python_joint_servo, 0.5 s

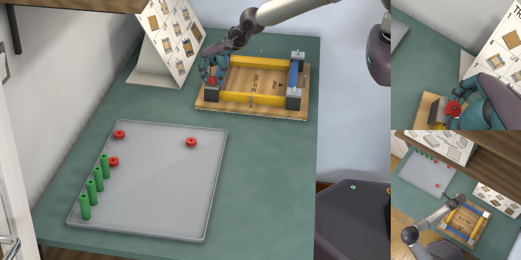R joints -57 59 -54 96 59 20 -1, 615 144 890, 0 1 -100, 95 -32 -1, 22, tips 16 29 124, 25 66 125, 6 66 125, -10 43 56, -22 42 51. Torso joints 698. Base. Camera 414 1659 1755, 14 -81 -57, -99 -17 0
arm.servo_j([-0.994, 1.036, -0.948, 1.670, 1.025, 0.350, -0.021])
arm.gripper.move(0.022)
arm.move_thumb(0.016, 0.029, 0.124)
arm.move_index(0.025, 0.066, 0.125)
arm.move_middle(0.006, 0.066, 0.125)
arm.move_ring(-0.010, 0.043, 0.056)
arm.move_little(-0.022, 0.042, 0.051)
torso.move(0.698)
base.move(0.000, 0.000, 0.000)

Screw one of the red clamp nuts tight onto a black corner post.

arm.servo_j([-1.077, 1.496, -1.419, 1.262, 0.838, 1.202, 1.268])
arm.gripper.move(0.008)
arm.move_thumb(0.016, 0.048, 0.118)
arm.move_index(0.023, 0.056, 0.122)
arm.move_middle(0.006, 0.057, 0.121)
arm.move_little(-0.022, 0.041, 0.051)
torso.move(0.700)
